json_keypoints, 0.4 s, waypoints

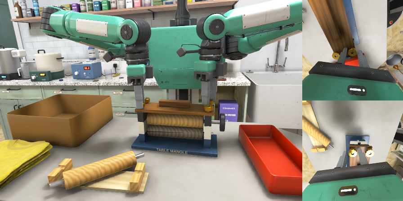R 544 -117 147, -1 0 -100, -100 -10 1, 35. L 510 93 148, -1 0 -100, -86 51 0, 35. Base. Camera 1138 32 334, -94 -18 -29, -17 98 -5
{"right": {"points": [545.3, -117.2, 266.9, 570.8, -114.4, 146.5, 516.2, -119.7, 147.3]}, "left": {"points": [510.3, 92.8, 267.7, 485.9, 106.7, 147.8, 533.5, 78.3, 147.6]}, "base": [0.0, 0.0, 0.000]}

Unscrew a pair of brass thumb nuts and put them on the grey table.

{"right": {"points": [544.6, -117.6, 266.9, 561.3, -138.0, 146.6, 525.6, -96.3, 147.1]}, "left": {"points": [511.5, 91.8, 267.8, 509.0, 120.0, 147.9, 512.3, 64.7, 147.6]}, "base": [0.0, -0.1, 0.000]}
